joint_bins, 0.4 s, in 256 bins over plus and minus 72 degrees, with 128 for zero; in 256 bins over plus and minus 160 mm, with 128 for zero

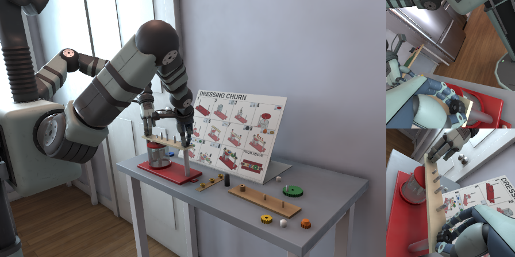R joints 150 37 27 122 19 -8 -54, 472 -149 138, 2 0 -100, 73 69 1, 16, tips 12 23 104, 19 53 106, -1 51 105, -8 34 48. L joints 129 20 40 87 12 -62 -109, 475 69 137, -2 0 -100, 46 89 0, 18, tips 13 -23 104, 20 -54 105, 6 -54 105, -8 -35 47. Torso joints 681. Base. Camera -184 -902 469, 66 70 -27, 72 -69 -7

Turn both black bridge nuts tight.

125 104 149 137 175 151 225 10 126 109 137 129 139 134 125 138 133 128 129 127 124 96 106 100 104 83 82 14 127 147 137 130 117 132 129 119 133 128 127 127 128 128 128 128
